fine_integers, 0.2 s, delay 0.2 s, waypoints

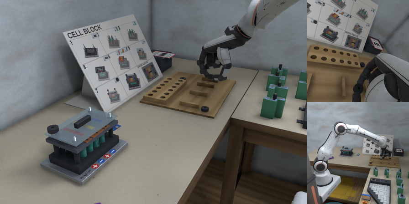R 563 -459 72, 4 10 -99, 93 -36 0, 9, tips 25 45 154, 25 88 156, 9 64 89, -14 61 80, -31 60 72. Base. Camera 173 497 469, 51 -74 -44, -83 -56 0
56265,-45872,7197,-25379,-17422,-1456,931,2453,4505,15370,2490,8754,15639,903,6377,8936,-1416,6054,7959,-3120,5967,7210,0,0,0

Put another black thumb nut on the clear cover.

59321,-36712,10409,-23366,-19766,-1343,0,2521,5337,15060,2598,7868,15277,904,6321,8968,-1436,6089,7944,-3041,5929,7242,-78,-29,0
